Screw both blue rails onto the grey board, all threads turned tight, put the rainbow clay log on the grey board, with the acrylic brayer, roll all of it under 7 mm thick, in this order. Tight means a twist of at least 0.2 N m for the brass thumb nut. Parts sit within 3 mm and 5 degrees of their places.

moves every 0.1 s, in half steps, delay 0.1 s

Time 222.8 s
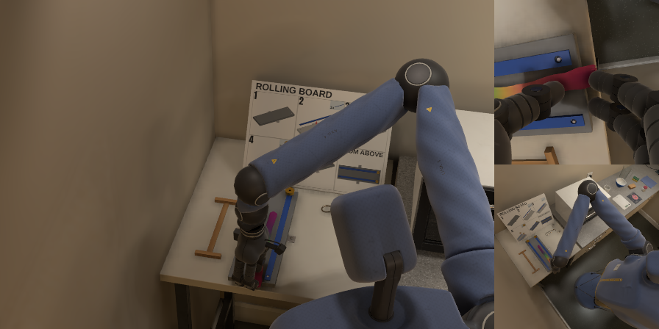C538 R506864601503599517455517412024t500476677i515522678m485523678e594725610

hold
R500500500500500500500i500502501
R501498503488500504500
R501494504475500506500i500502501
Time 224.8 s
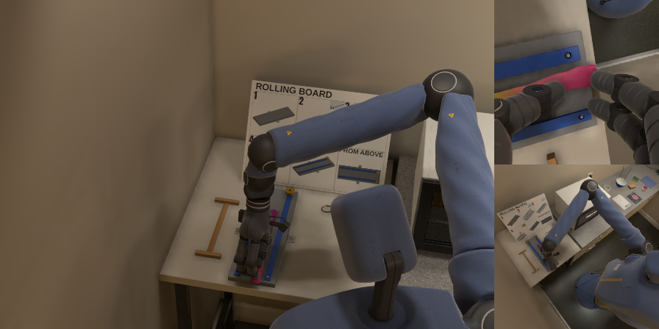C538 R507861607496598480455480413024t500477677i515523678m485523678e613737617

R501500522t500496501
R499500519
R499500519
R499500515
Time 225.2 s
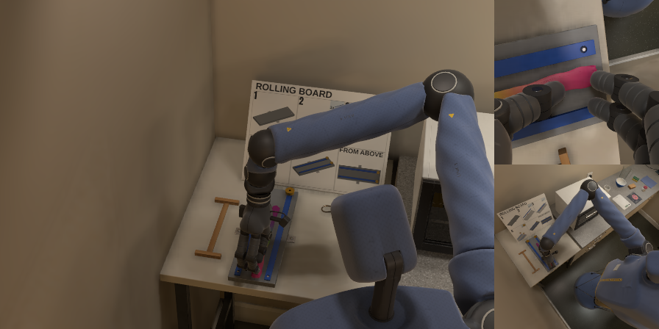C538 R507861611496598480455480413024t500476677i515523678m485523678e613737617

R500498511t500495501
R501496504
R499492502
R498484499
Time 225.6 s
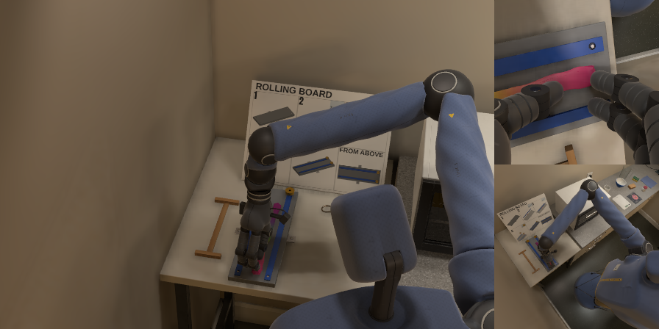C538 R507861613496598480455480413027t500474677i515523678m485523678e613737617

R497474497t500498500
R497468497t500502499e505482493
R497470497t500503499e503480492
R499480497
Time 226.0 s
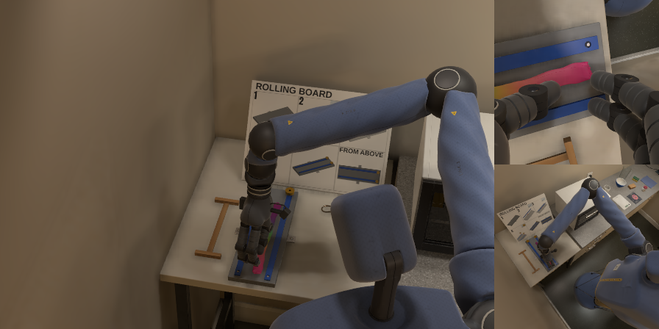C538 R507856613495598480455480413027t500474677i515523678m485523678e614733615

Rt500502500
hold
hold
Rt500497501i500503501m500503501
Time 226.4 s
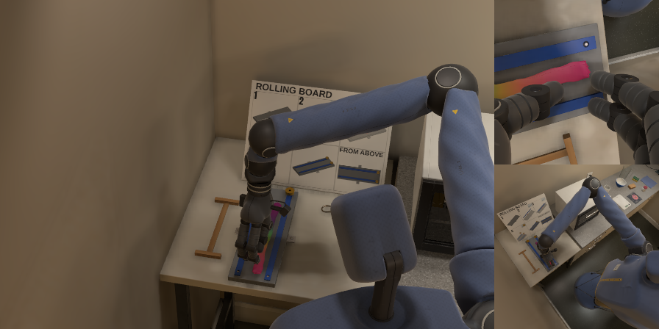C538 R507855613496598480455480413025t500475677i515523678m485523678e614732615

Rt500482505i500519505m500516504
Rt500457506i500539506m500543506
Rt500446501i500552501m500544503
Rt500456496i500541498m500539498
Ri500529494m500525495
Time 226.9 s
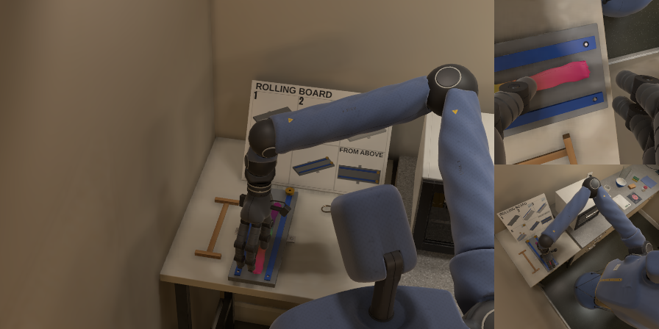C538 R507855613496598480455480413118t500427682i515569684m485565684e614732615

Rt500488496i500515495m500518495
Rt500496498m500512496
Rt500496498m500507498
R503498503500498500500t500506499i500493499m500493499
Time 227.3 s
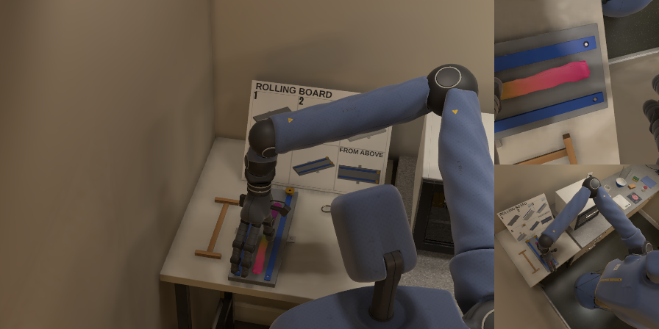C538 R507855613496598480455480413152t500410678i515589679m485587679e614732615

R513498511501496498500t500511499i500488500m500488500
R527496520499492496500t500512500i500489500m500489500
R538494529498490493500t500509500i500489500m500489500
R546494536499486491500t500507500i500489500m500489500
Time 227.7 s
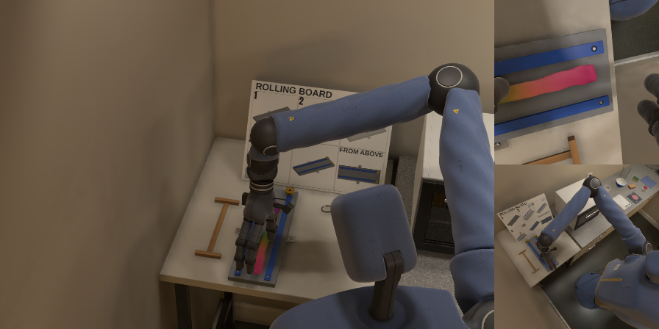C538 R510855615497598480458480412135t500420677i515578678m485578678e615731614

R551494542500484489500t500505500i500489500m500489500
R552492545500484489500t500506500i500489500m500489500e485474488
R554492543500486489500t500507500i500489500m500489500e483474487
R554492543500486489500t500508500i500489500m500489500
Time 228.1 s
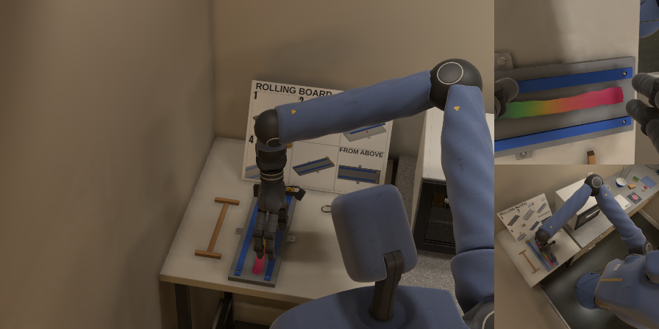C538 R521854624506597478466482408113t500429677i515565678m485564678e615727613

R553494541500484487500t500508500i500489500m500488500
R553494543500484487500t500509499i500488499m500488498
R553494543500484489500t500509500i500488495m500488493
R554494543500484489500t500509500i500488489m500488487
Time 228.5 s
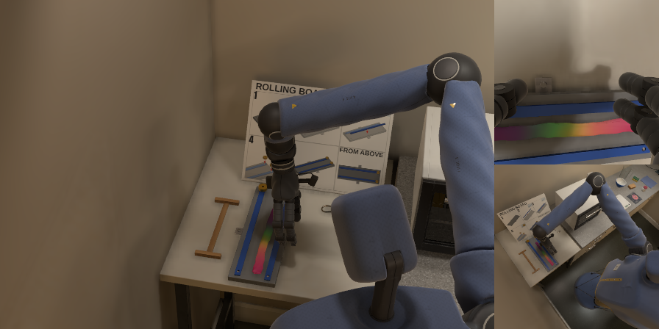C538 R535853635516596479476483404085t500440677i515549678m485547677e612721610

R555494541500484487500t500509500i500487484m500488485
R553492543500484487500t500510497i500489487m500489489e466482490
R553492543500484489500t500512490i500490493m500490495e467484490
R553492543500484489500t500512485i500491498m500491498
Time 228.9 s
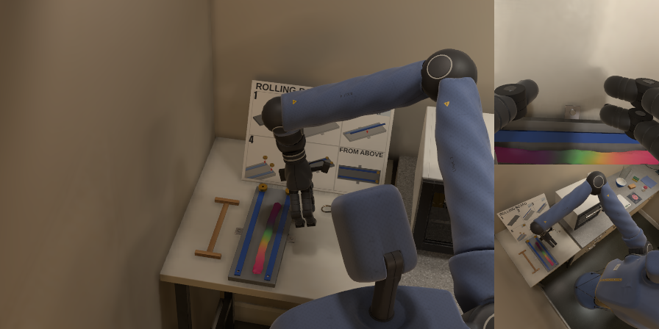C538 R545852643524595480485483403060t500450676i515533662m485533662e609718608

R555494541500484487500t500512486i500494500
R554494543500484487500t500510491i500495500m500495500
R553494543500484489500t500507496i500495500m500496500
R553494543500484489500t500505499
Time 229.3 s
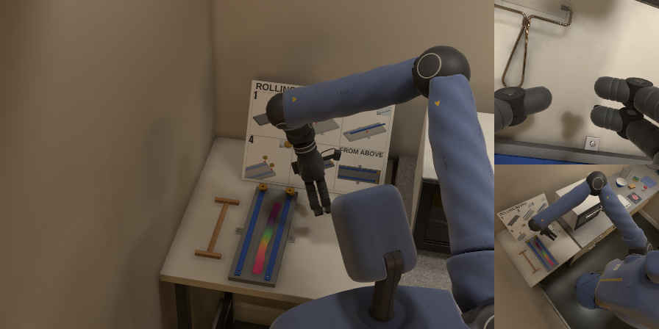C538 R559851654534592483496483402033t500468659i515524660m485524660e603715606

R553494541500484487500t500505500
R551500540502484488500t500507501
R548510537502486490500t500503500m500499500e475512504
R537524528501490492500t500503500
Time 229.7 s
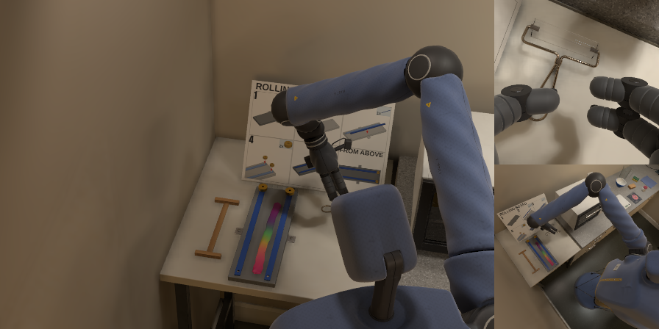C538 R570851663543589487506482402024t500475659i515521660m485521660e599716606

R522534516499494496500t500501499i500499499
R508534507501496498500t500503499i500498499m500498499
R502526501t500501500i500501500m500501500
R499514497i500501500m500501500
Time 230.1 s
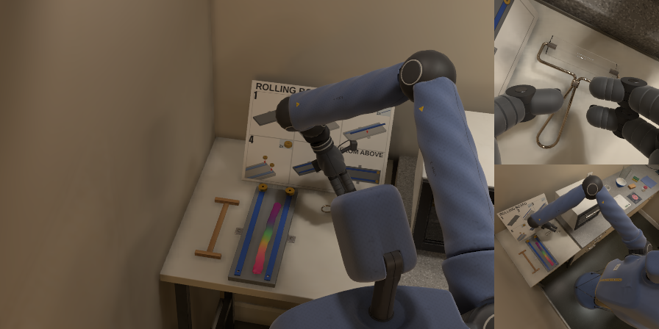C538 R575858667545588488510481402020t500477658i515520660m485520660e598720608

hold
R499498497
hold
hold
R499510497501500498500
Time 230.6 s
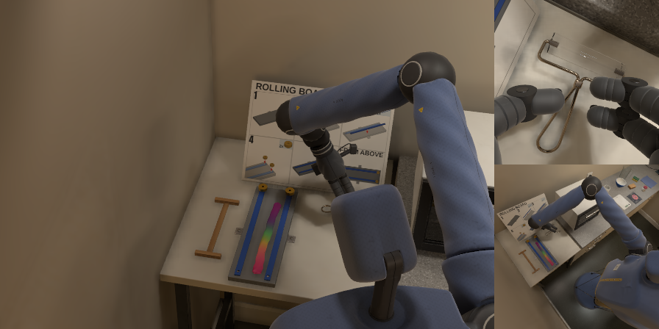C538 R575859667546588488510482402021t500477658i515521660m485521660e598721608

R497522497
R496526499
R498522499
R499520497
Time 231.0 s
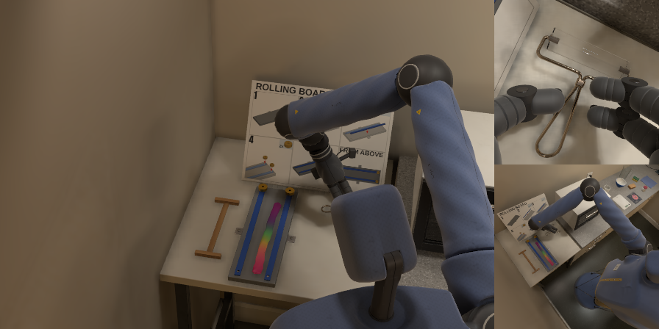C538 R575864667546588488510482402021t500477658i515521660m485521660e597724610

R499516497
R499512497
R499510497
hold
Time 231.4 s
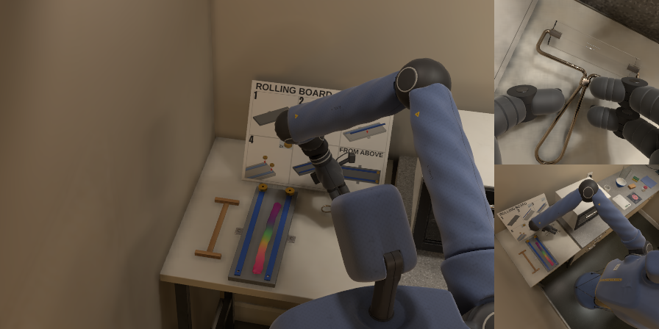C538 R575868667546588488510482402021t500477658i515521660m485521660e597727611

R496500499
Rt500504500i500496500m500496500
Rt500505500
Ri500496500m500495500
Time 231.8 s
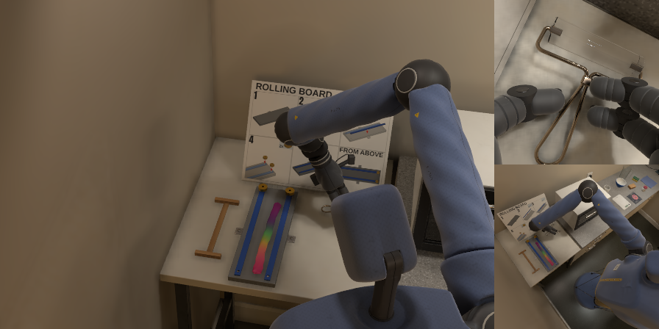C538 R574869667546588488510482402018t500479658i515519660m485520660e597727611

Rt500503500i500496500m500495500
Rt500503500i500496500m500495500
Rt500503500i500496500m500495500
Rt500503500i500496500m500495500
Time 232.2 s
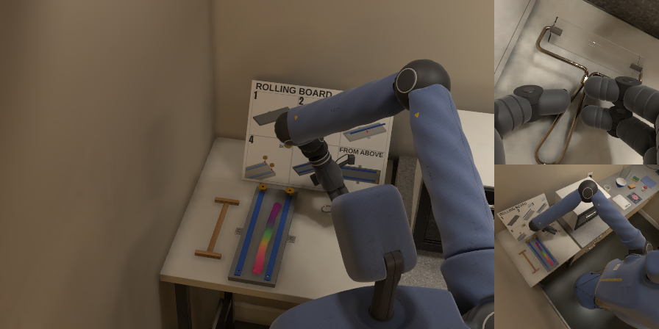C538 R574869667546588488510482402009t500483658i515515660m485514660e597727611

Rt500504500i500496500m500495500
Rt500499500i500496500m500501500
Ri500495501
Rt500501499i500500499m500498499
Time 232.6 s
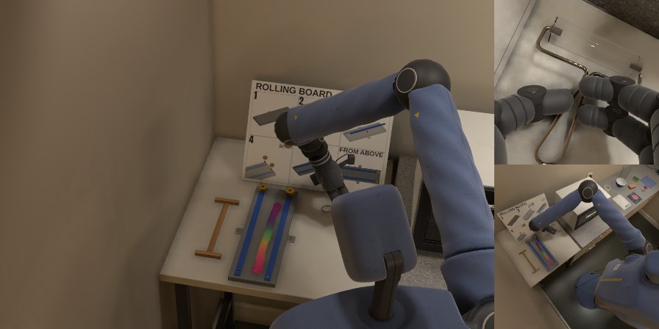C538 R574868667546588488510482402004t500485659i515510660m485512661e597727611

Rt500504499i500500499m500496499
hold
Rt500503499
Rt500503498i500499500m500495498
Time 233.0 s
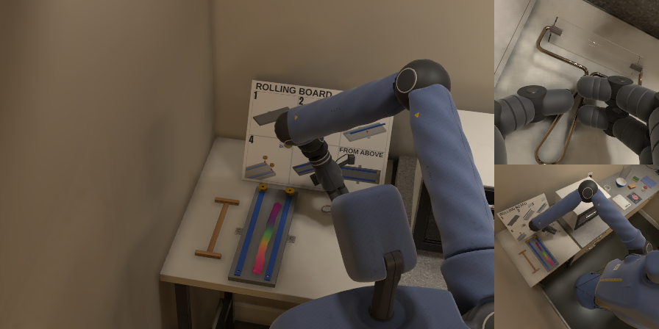C538 R574868667546588488510482402002t500486659i515509659m485512661e597727611

hold
hold
R503490497502498511500
R506484496506498525500e606484502
R512478496507500532500e645494504
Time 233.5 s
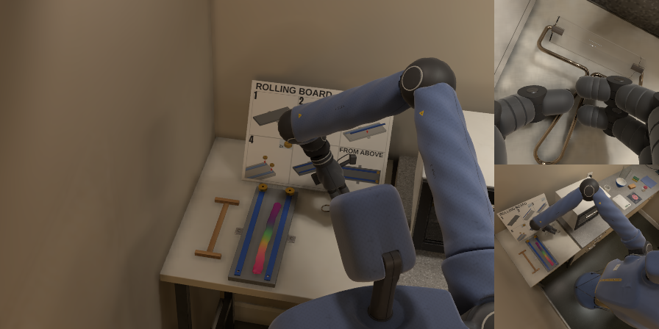C538 R575868667542590490511484402002t500486659i515508659m485511661e601726611

R510478497507502532500e643502499
R508478496507502532500
R503474497507500534500
R502468494506498541500
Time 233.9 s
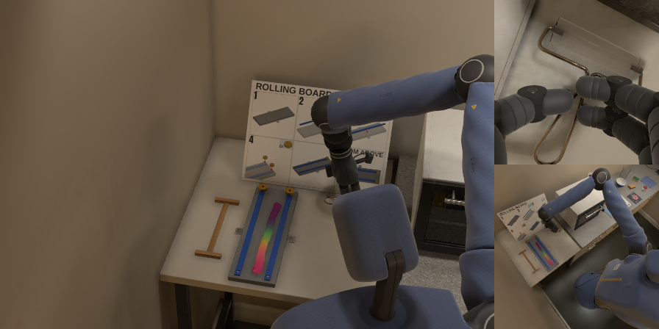C538 R576864667516599495514493401002t500486659i515508659m485511661e636723609

R501460492507500539500
R493446489506502525500e603520480
R475440482502506511500t500504498e548514492
R454450475499518502500
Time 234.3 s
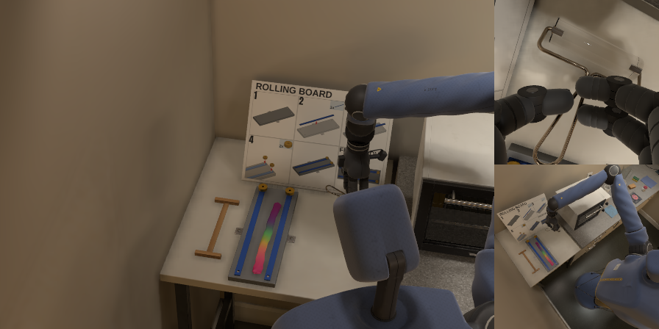C538 R574854665497600499514500401002t500486659i515508659m485511661e657725605

R442464466498530499500t500505497i500499499m500494497
R437482462498540499500
R436492460498546499500
R436498460496548499500t500503498m500495497e463514519
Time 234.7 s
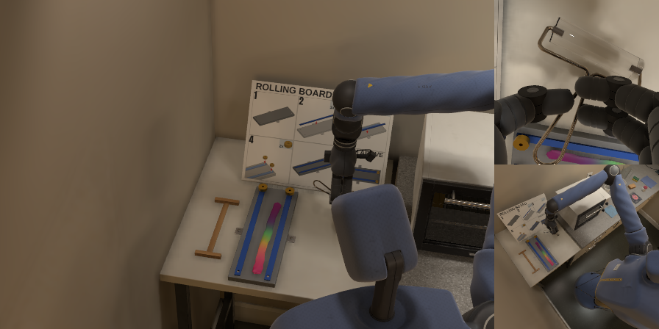C538 R562850658498600499487499401001t500486659i515508658m485512661e653725606

R434498459496548499500e462514518
R432498458498548499500e462516518
R432498458498548499500e462518518
R434496459498548499500e455506513
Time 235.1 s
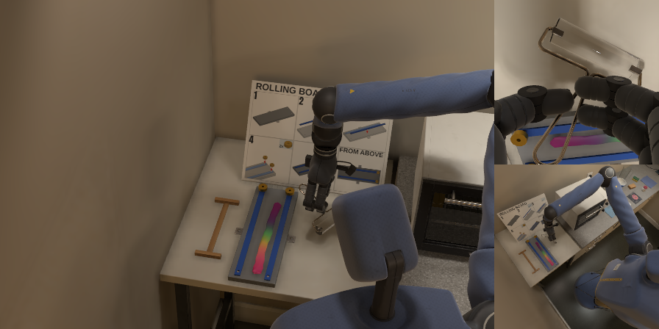C538 R550850651498600498457498410001t500486659i515508658m485511661e647727609

R434498459496548499500t500505498m500495498e451504512
R434498459496548499500e455510513
R434498459498548499500e456518516
R433498461498548499500e458518515
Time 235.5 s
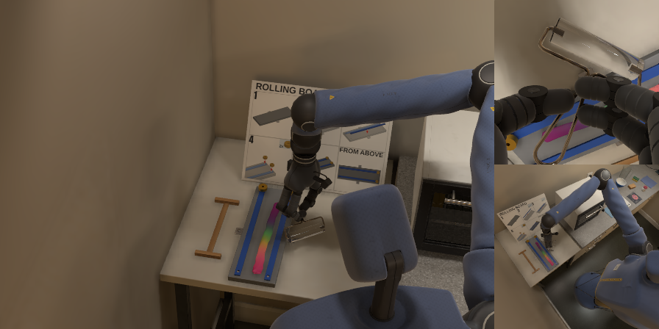C538 R535850641499600497425497434001t500486659i515508658m485512661e634728612

R434496459498548499500
R434498459498548499500
R434498459498548499500
R436498460498546499500
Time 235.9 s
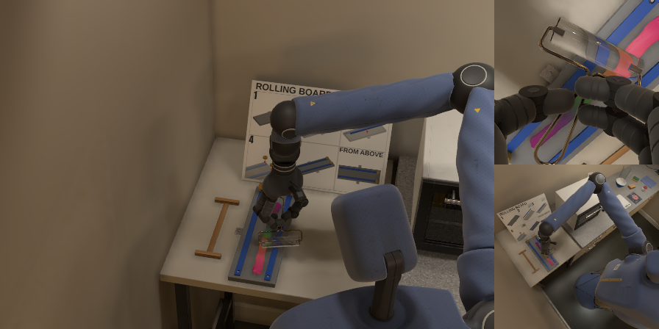C538 R523850634498600497409497460001t500487659i515508658m485512661e627731614

R443502464497542501500
R460514475497528501500e469522510
R481520489498514499500
R491514495
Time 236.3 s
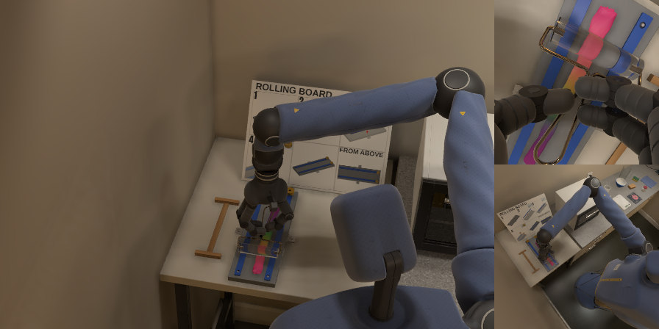C538 R513852628498600496401497484001t500487659i515508658m485512661e619735616

R497504497
hold
hold
R496504492507498498500
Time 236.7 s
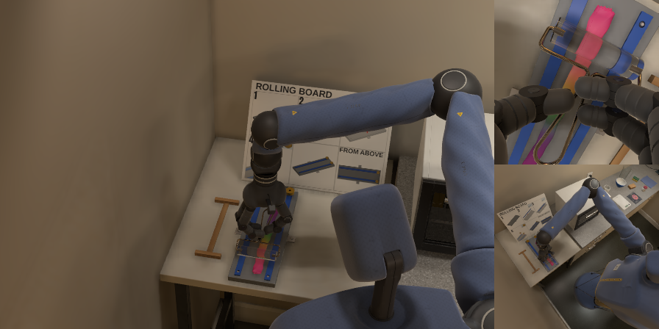C538 R512854628498600496401497485001t500487659i515508658m485512661e617736616

R496510488515498495500
R494512483531498492500e458468487
R494508483544500491500e431432468
R494504483548502490500e415430465
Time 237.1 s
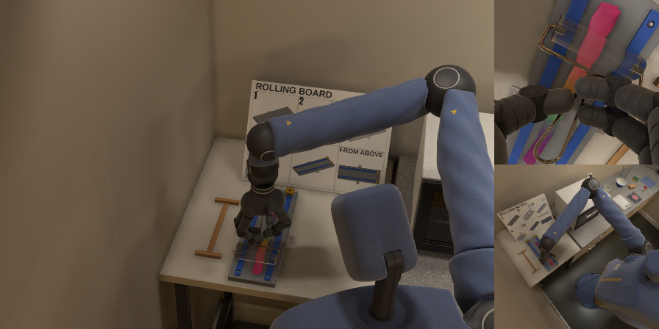C538 R512857626503599515401505484000t500487659i515508658m485512661e609729613

R497502486544504491500e415452471
R497502490534502493500e427474478
R498504495524500494500i500501503e437472475
R501502498514500497500
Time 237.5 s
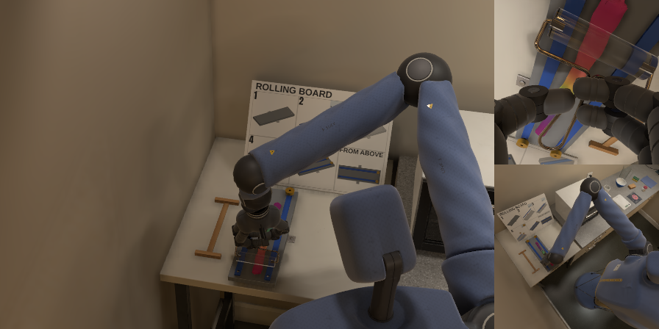C538 R511857625508592539402513488000t500487660i515505655m485511661e594719607

R501502498i500504505
hold
hold
R498502489500500500500
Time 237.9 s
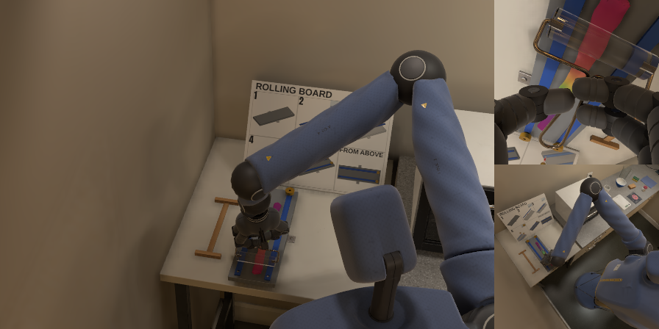C538 R512857625508591541402514489000t500487660i515505655m485511661e592718606

R496502482498500499500
R496502477
R494502475
R493502474
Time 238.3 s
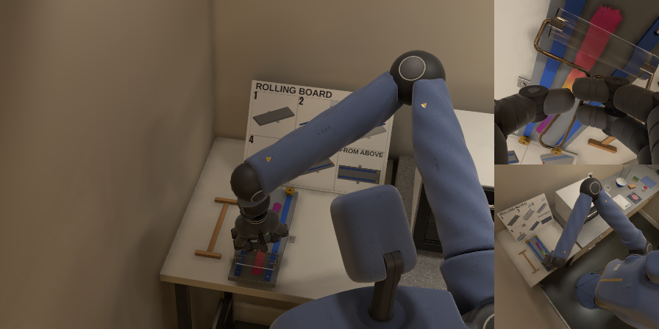C538 R511857621508592539402514489000t500487660i515505655m485511661e591718606

R494502475e479498494
R494502475
R494502475
R494504476t500505496i500504506m500495497
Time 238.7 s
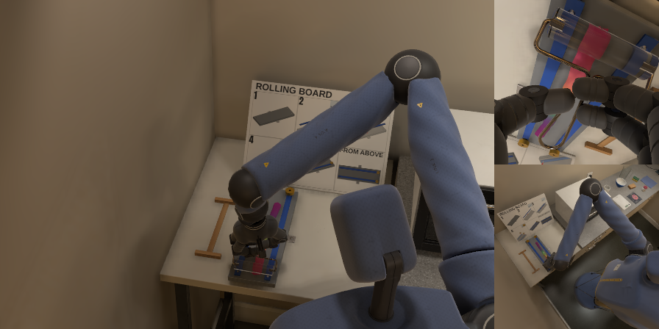C538 R510857616508591540402514489000t500487660i515506655m485511662e589717605

R495502479
R497502486
hold
hold
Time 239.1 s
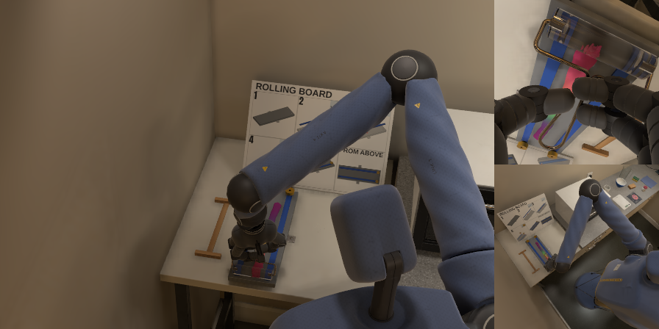C538 R509857613508591540402514489000t500486660i515505655m485511662e587717605

hold
R498498495491500501500
R497494490482500504500m500494496
R497492484477500504500
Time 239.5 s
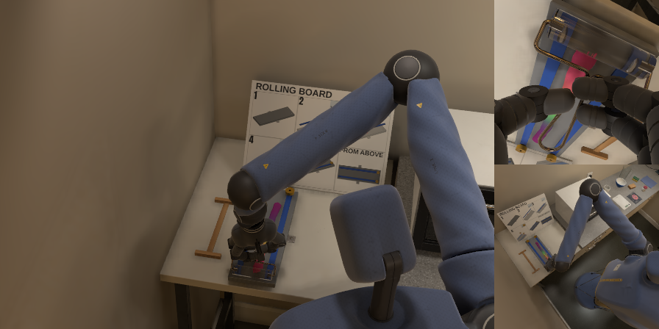C538 R509856613507594533401512488000t500487660i515505657m485511661e592718606

R494492475476500506500
R489496466479500505500
R491498467483500505500e518514509
R492498476e508506503
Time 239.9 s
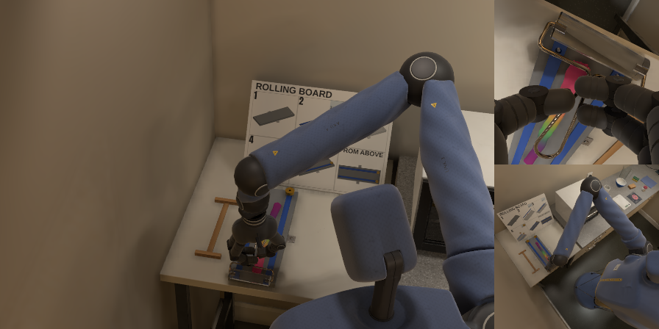C538 R507856607504598519401506487000t500487659i515508660m485511661e598721609

R497496490496500501500
hold
Ri500501500m500495496
R499498497
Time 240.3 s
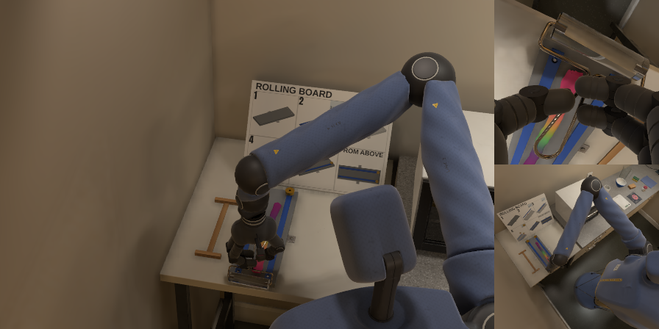C538 R507856606503598517401506486000t500487659i515508660m485511661e599721609

hold
R500492506497496501500
R504484523490490505500
R510482542486490508500
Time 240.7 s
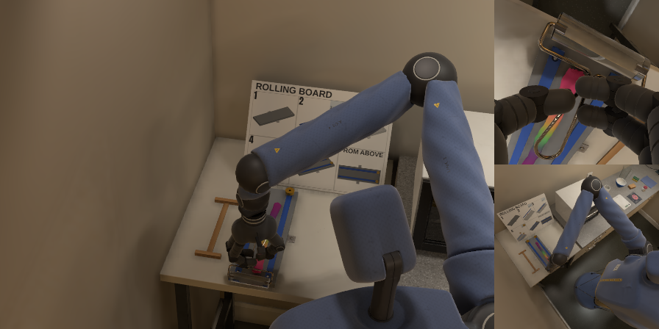C538 R508854608502599515402504483000t500487659i515508659m485511661e603722609

R512490553487494506500
R513498558488498504500
R511502557489500502500e530520511
R509502552491500501500e523514508
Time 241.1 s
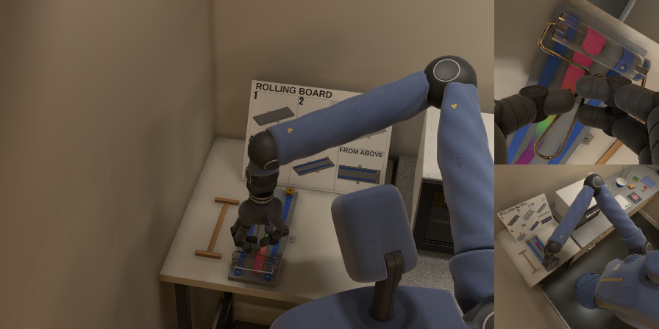C538 R510854619498600505402499480000t500487659i515508659m485511661e612726612

R506498541493500502500e517514506
R506498525e513512505
R502498511t500504497i500499500m500495498
hold
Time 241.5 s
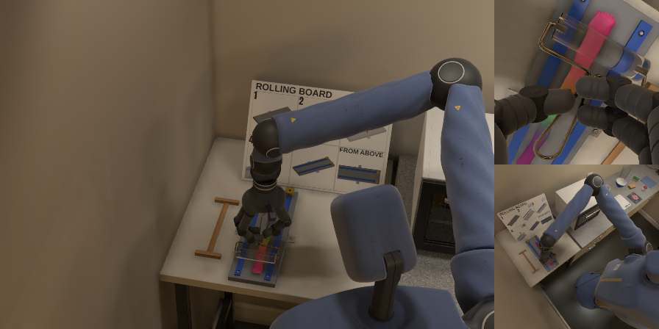C538 R512854626497600502402498480000t500487659i515508659m485511661e615727613

hold
hold
R497500486509502499500
R494502476517502495500
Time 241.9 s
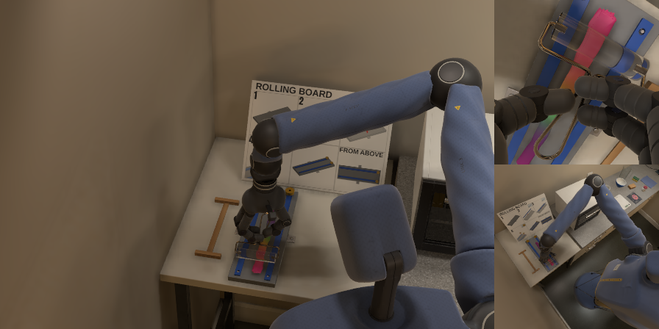C538 R512855625497600504402498481000t500487659i515507659m485511661e614727612

R492502476524502494500
R492504482531504492500
R495508483535506492500
R497508486536506490500e415474477
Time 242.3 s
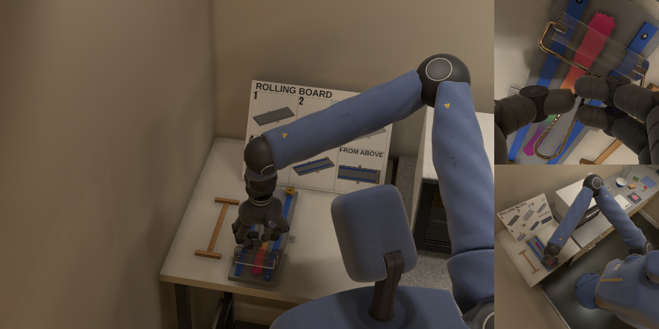C538 R511856622502598521402506483000t500487659i515507659m485511661e607723611

R497506490531506490500
R496506492522504491500
R499504496512502496500i500503503
R501504498505500498500
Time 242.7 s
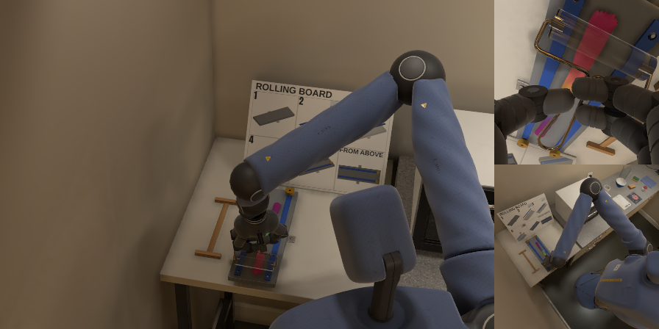C538 R510857621508592539402514489000t500486660i515505655m485510661e591718606

Ri500505505
hold
R501502498
hold
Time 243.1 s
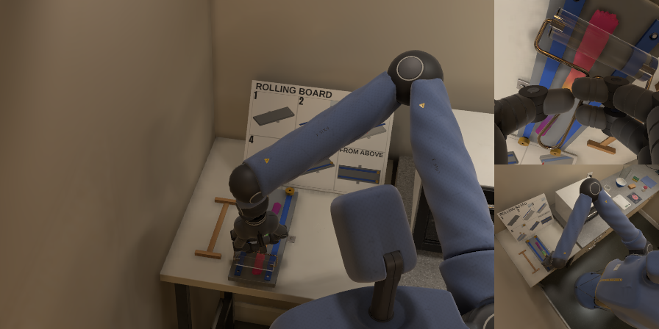C538 R511857621509592539402514489000t500486660i515505655m485510661e591718606

hold
hold
R497504490503500499500
R496504482505500498500
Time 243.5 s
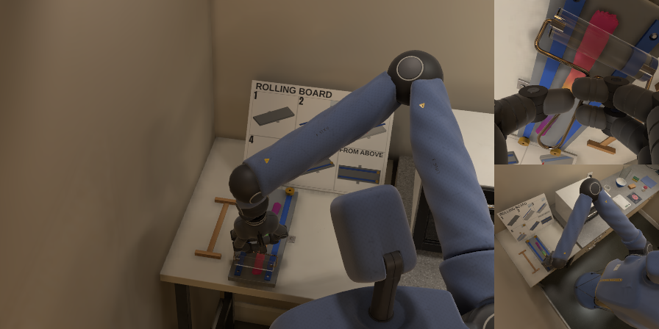C538 R510857621509591539402514489000t500486660i515505655m485510661e590718606

R496504477
R496504477
R495504479t500505496m500495497e480492491
R495504479e476482485
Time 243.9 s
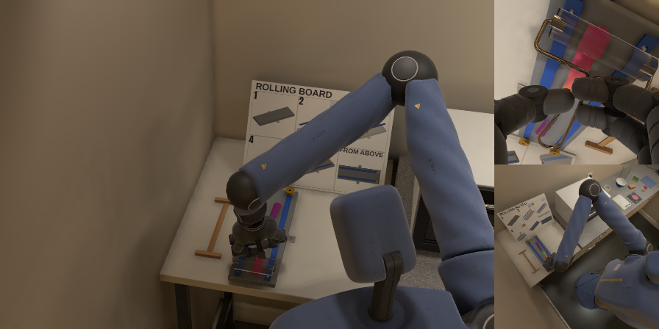C538 R510857616509591541402515489000t500486660i515505655m485510661e587717604

R495504479e475478482
R496504482e476480483
R498504489e483488487
hold
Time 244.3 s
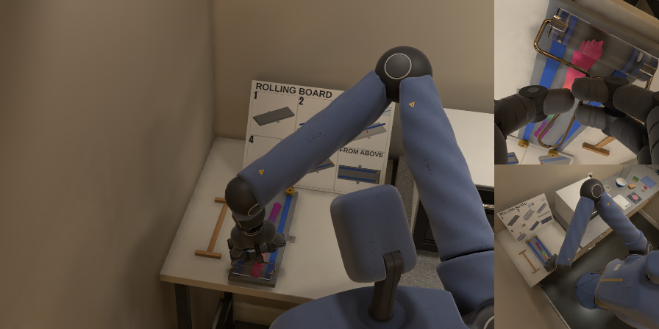C538 R509857613509591541402515489000t500486660i515505655m485510661e583712600

hold
hold
hold
hold
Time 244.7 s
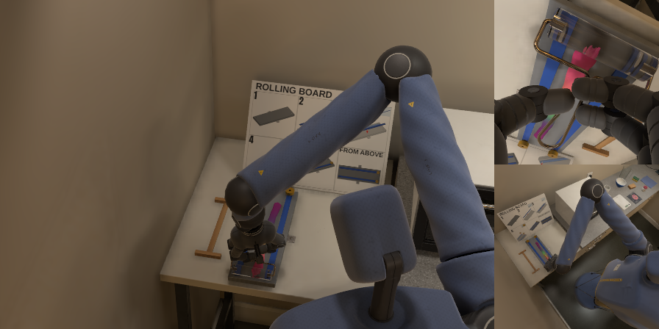C538 R509857613509591540402515489000t500486660i515505655m485510661e583712600

hold
hold
hold
R500500500490500503500
R500494500476500506500
